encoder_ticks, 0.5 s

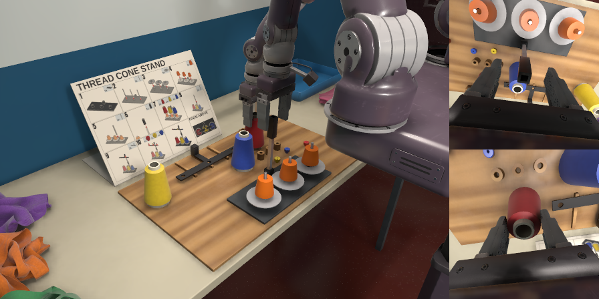R joints -16 57 32 58 0 33 15, 513 -62 106, -1 0 -100, -1 100 0, 52. L joints -26 32 22 113 -1 13 27, 356 47 203, 0 0 -100, 0 100 0, 70. Torso joints 861. Base. Camera -178 746 656, 61 -59 -53, -70 -71 0
1869,2696,2412,2707,2047,2429,2219,52,1753,2411,2303,3333,2040,2196,2354,70,861,0,0,2048

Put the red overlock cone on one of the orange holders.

1865,2633,2414,2746,2047,2451,2223,46,1770,2366,2285,3353,2041,2239,2335,70,861,0,0,2048
